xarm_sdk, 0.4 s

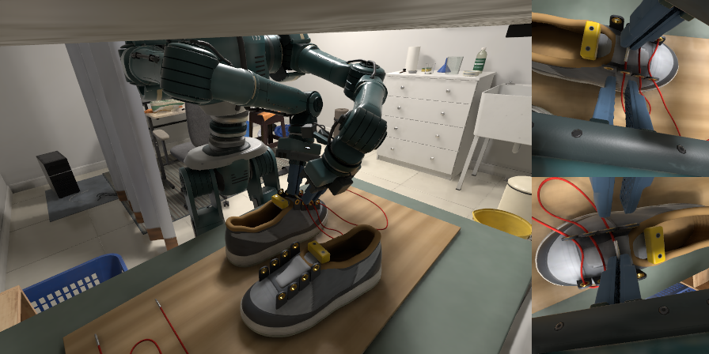R 366 -2 118, 20 -36 -91, 8 -92 38, 3. L 434 -4 131, -53 -6 -85, -2 100 -6, 13. Base. Camera 832 -354 447, -77 46 -45, 53 85 -6
right.set_servo_cartesian([365.8, -1.7, 118.3, 157.3, -9.0, 8.6])
right.set_gripper_position(21)
left.set_servo_cartesian([434.0, -4.1, 131.3, -176.2, -32.1, 179.1])
left.set_gripper_position(101)
base.move(0.0, 0.0, 0.0)

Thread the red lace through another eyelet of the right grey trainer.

right.set_servo_cartesian([360.1, -2.8, 125.6, 164.5, -13.4, 6.4])
right.set_gripper_position(0)
left.set_servo_cartesian([424.8, -1.1, 137.5, -169.8, -28.1, 176.9])
left.set_gripper_position(158)
base.move(0.0, 0.1, 0.0)
